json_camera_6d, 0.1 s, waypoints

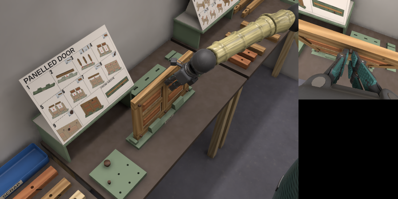R 96 -69 1306, -44 30 84, 61 -59 53, 12. Camera 1187, 0 -66 -75
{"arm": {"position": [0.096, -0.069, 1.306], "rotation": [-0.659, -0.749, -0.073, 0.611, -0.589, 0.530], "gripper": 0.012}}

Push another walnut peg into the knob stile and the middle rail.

{"arm": {"position": [0.090, -0.074, 1.308], "rotation": [-0.673, -0.738, -0.049, 0.611, -0.592, 0.525], "gripper": 0.000}}
